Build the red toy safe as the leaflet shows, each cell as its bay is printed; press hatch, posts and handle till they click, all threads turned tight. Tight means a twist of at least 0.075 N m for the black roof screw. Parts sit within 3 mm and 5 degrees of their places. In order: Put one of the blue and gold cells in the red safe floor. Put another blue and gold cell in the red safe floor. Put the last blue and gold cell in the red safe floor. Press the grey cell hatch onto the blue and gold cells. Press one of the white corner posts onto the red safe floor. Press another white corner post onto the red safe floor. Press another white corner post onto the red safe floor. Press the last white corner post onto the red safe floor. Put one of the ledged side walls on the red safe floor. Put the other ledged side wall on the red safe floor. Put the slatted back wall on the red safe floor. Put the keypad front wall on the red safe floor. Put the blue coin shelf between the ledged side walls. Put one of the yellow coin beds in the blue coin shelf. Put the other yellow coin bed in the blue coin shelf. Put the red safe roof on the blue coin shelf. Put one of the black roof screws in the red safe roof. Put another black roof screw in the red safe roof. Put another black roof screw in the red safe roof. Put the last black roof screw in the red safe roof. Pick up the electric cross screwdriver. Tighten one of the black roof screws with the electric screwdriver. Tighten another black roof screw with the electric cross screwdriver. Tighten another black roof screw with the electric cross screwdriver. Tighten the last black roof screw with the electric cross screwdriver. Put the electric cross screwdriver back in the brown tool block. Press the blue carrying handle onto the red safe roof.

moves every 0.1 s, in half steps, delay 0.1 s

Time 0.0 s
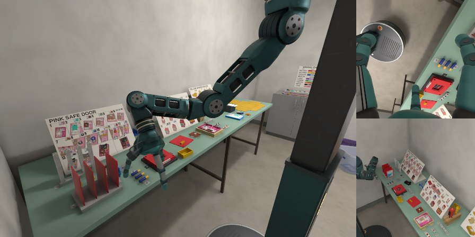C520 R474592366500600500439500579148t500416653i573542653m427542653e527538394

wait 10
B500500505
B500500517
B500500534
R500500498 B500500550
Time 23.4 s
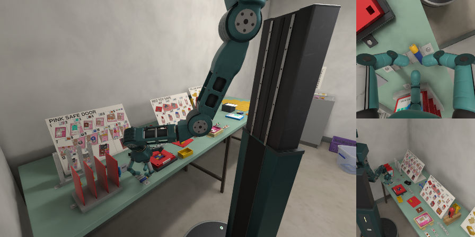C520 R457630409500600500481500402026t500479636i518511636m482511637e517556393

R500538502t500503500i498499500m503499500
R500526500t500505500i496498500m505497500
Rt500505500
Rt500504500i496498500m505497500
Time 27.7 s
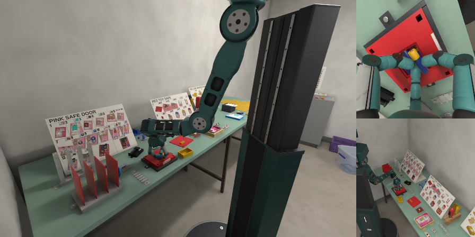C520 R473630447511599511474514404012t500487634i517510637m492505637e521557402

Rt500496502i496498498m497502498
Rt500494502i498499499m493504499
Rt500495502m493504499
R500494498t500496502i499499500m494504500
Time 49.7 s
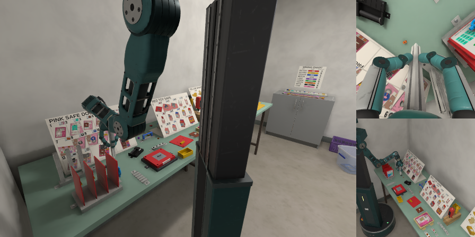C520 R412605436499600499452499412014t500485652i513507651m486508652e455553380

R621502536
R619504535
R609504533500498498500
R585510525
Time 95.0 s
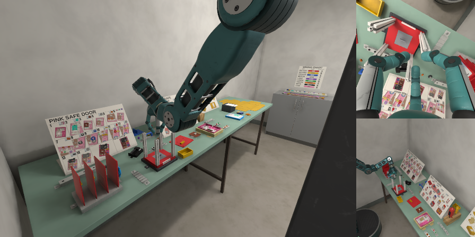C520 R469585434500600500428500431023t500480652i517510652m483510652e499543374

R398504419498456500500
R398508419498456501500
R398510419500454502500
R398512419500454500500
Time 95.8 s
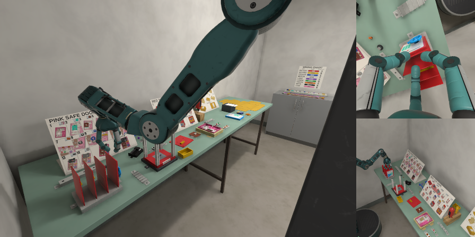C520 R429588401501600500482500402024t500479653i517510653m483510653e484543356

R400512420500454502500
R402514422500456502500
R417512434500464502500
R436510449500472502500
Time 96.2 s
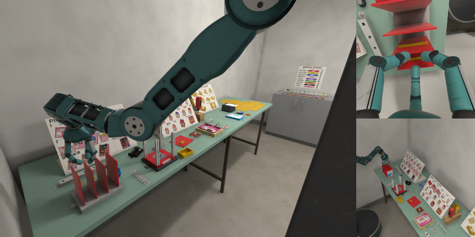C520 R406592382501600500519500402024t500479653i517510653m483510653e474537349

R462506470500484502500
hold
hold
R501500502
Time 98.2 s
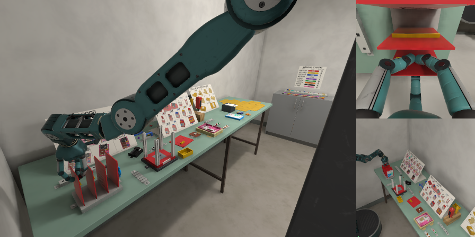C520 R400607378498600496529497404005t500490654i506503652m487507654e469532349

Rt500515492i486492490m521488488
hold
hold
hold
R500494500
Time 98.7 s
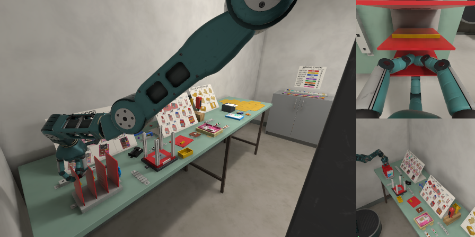C520 R400607378498600497529497404001t500490653i503502650m488507654e468532349

R500480500
R500458502
R503438503
R507410506497500503500
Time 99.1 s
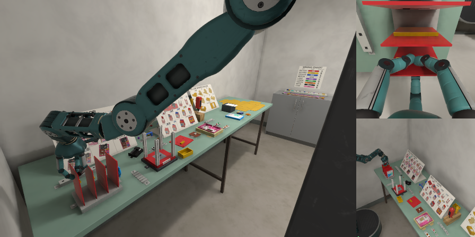C520 R400603378498600497529497404001t500490653i503502650m489507653e470534348

R514390510495500505500m519489488
R519380517492500506500
R525380523492498506500
R535398533495498505500
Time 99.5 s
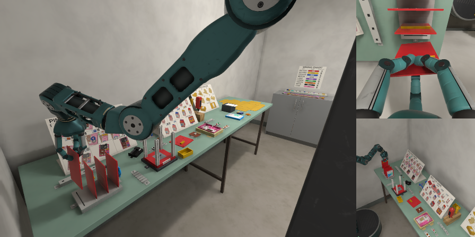C520 R402584380495600495529496404000t500491653i503502650m489506653e473536350

R545422542
R561446560501500496500
R576460576503500495500
R588474587506500493500
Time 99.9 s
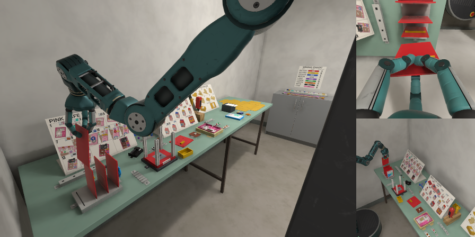C520 R411564389492599492530495405000t500491653i503502650m489506653e475537356

R593482593506500493500
R596486596506502493500
R595488593503502495500i489493492
R595490593503500495500i489493492
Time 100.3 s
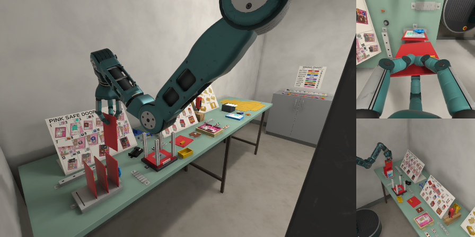C520 R431559409496600496529498404000t500491653i503502650m489506653e483539365

R595492593503500497500i489493492
R593496593503500497500i489493492m519490489
R588498587503500497500i489493492
R573502571i489493492
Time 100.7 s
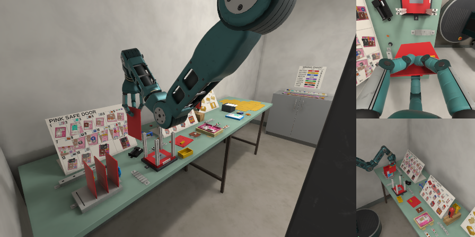C520 R450558428499600498529498404000t500491653i503502650m489506653e492540375

R552506550502500499500i489492491
R525512525
R507514506i489492492m519490489
R499510498i489492492m519490489
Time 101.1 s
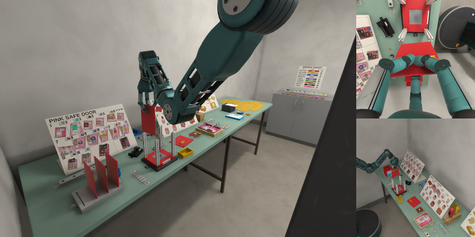C520 R462559440500600499529499404000t500491653i503502650m489506653e498539380

Ri489492492m519490489
Ri489492492m519490489
Ri489492492m519490489
R502500500502502500500i489492492m519490489
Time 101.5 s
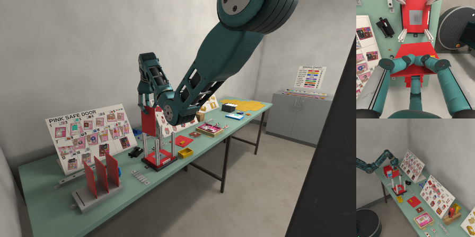C520 R462560440500600499529499404000t500491653i503502650m489506653e498540379

R502502500502510499500i489492492m519490489
R504504499502516499500i489492491m519490488
R504506499502516499500i489492491m519490488
R502508499502510499500i489492492m519491489
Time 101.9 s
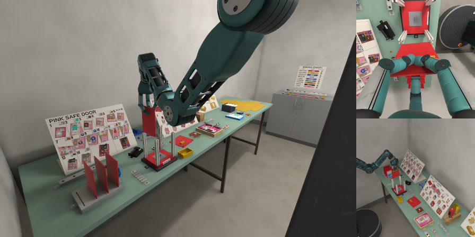C520 R462561440500600501523501403000t500491653i503502650m489506653e498540378

R500510500502506499500i489492492m519491489
R500510500i489492492m519491489
R500516500i489492492m519491489
R500518500i489492492m519491489
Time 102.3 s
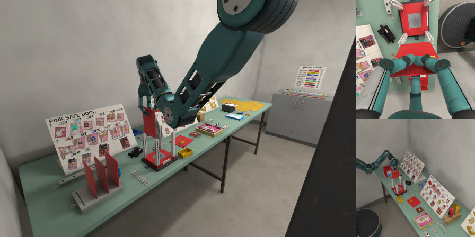C520 R463562440501600502518502402000t500491653i503502650m489506653e498541377

R500514500i489492491m519491489
Ri489492491m519491489
Ri489491491m519491489
Ri489491492m519491489
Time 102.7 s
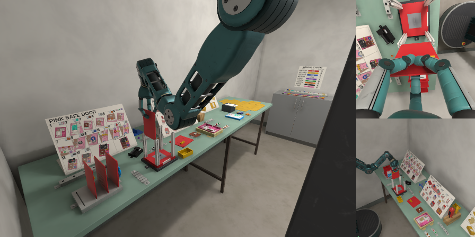C520 R463565440501600502518502402000t500491653i503502650m489506653e499542376

R500502498i489491492m519491489
R500520498500498500500i489491492m519491489
R500540498i489491491m519491489
R500560498i489491491m519491489
R500570500i489491491m519491489
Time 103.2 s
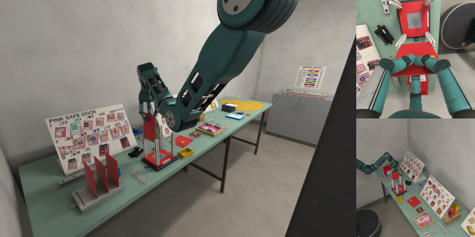C520 R463571440501600502519502402000t500491653i503502650m489506653e500544375

R500574500i489491491m519491489
R500572500i489491491m519491489
R500572500i489491491m519491489
R500570498i489491491m519492489
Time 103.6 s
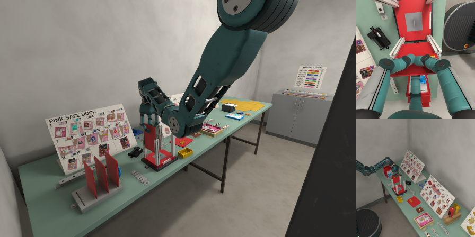C520 R463587440502600502518501402000t500491653i503502650m489506653e503547371

R500558498i489491491m519492489
R500546498i489491491m519492489
R500532500i489491491m519492489
R500522500t500510494i492493493m515494492
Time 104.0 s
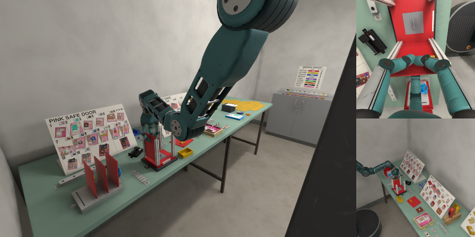C520 R463598440501600502518502402000t500491653i503502650m489506653e504548369

Rt500504498i497498498m505498498
Rt500499500i501500500m499500500
Rt500499500i501501500
Rt500498500i501501500m499501500
R500498498t500498500i502501500m499501500
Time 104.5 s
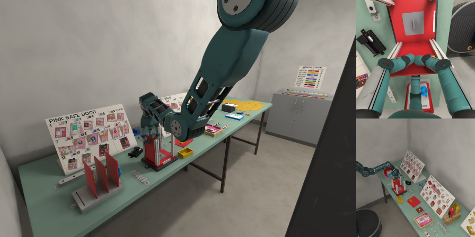C520 R463600440501600502518502402004t500489653i505503650m487507654e505549369

Rt500494499i506503500m496502499
Rt500493499i510506501m495503498
Ri512507502m497502499
Ri508504502m499500499
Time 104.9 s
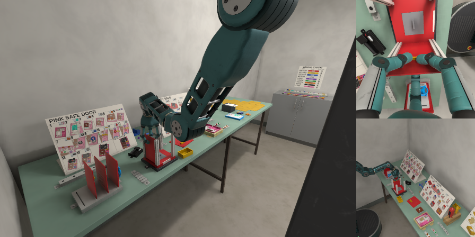C520 R463600440501600502518502402016t500483652i511507650m484509652e505549368

R500498502i503502501m501499500
R500484502i500500501
R500466500
R498454500500502500500
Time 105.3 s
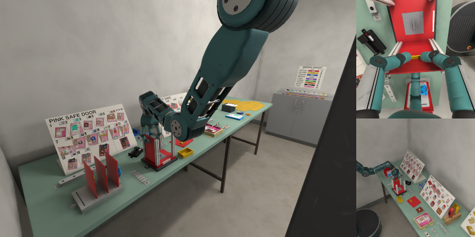C520 R463598440501600502518502402021t500481652i517510652m484509652e505549369

R495450497500508500500
R482456491502526500500
R467468484501548502500t500498500i501501500m498501500
R452480476503570505500
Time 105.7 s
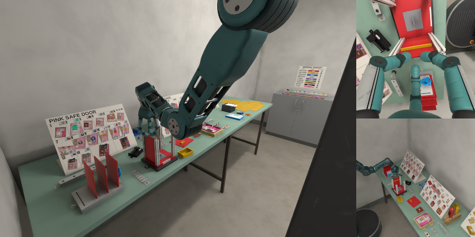C520 R460589438501600503505503400021t500481652i516509653m484509652e502547369

R444488470502584507500
R440498469502590509500
R441506471502590511500
R443514472500592510500
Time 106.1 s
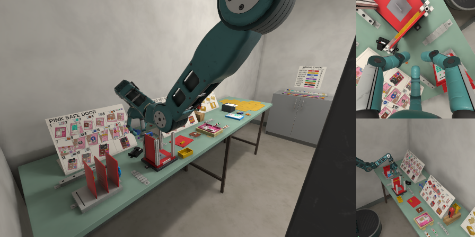C520 R449587432497600505447503415024t500479652i517510653m482510652e491542370

R445516472500592510500
R446516470499592512500
R446516468498592516500
R450514467496592517500
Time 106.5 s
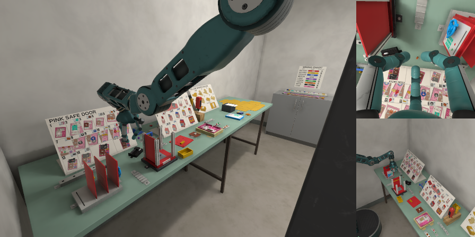C520 R437590426493599508406496466024t500479652i517510653m482510652e478529374

R455510464496590517500
R458506463495590519500
R460504461493590519500
R463498458488592516500
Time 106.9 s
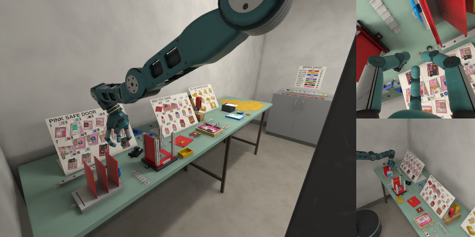C520 R427593418486598512406483531024t500479652i517510653m482510652e470517378

R461494456485592513500
R464494454483592510500
R464494454482590506500
R467496451483590504500
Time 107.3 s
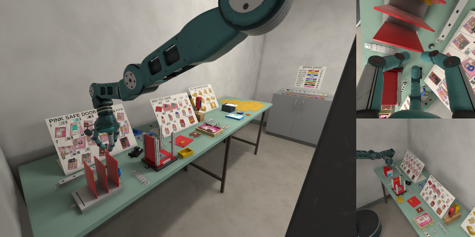C520 R419591408487599512447483583024t500479652i517510653m482510652e469514379

R467498449483592502500
R472502446484590500500
R470502445484592498500
R472506446486590497500
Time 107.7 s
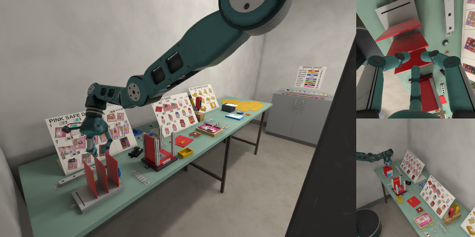C520 R413591398493600507502493600024t500479652i517510653m482510652e472522375

R472506448489586495500
R477506457491570496500
R483506469495552497500
R492504484499530498500
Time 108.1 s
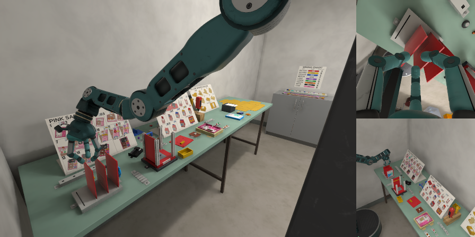C520 R408592386500600500562500579024t500479652i517510653m482510652e475531367

hold
hold
hold
hold
